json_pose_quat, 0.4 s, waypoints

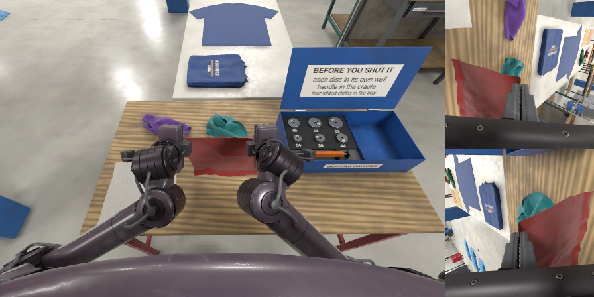R 474 -99 278, 77 5 -64, -64 -4 -77, 2. L 473 120 277, 76 -4 -64, 64 -3 77, 1. Base. Head 0 56. Camera 124 1 750, 56 0 -83, 0 -100 0
{"right": {"position": [0.474, -0.099, 0.278], "rotation": [0.310, -0.659, 0.621, -0.291], "gripper": 0.002}, "left": {"position": [0.473, 0.120, 0.277], "rotation": [0.307, 0.655, 0.627, 0.290], "gripper": 0.001}, "base": [0.000, 0.000, 0.000], "head": [-0.001, 0.979]}

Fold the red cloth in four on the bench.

{"right": {"position": [0.476, -0.099, 0.277], "rotation": [0.309, -0.659, 0.621, -0.291], "gripper": 0.004}, "left": {"position": [0.474, 0.119, 0.277], "rotation": [0.306, 0.655, 0.627, 0.290], "gripper": 0.000}}
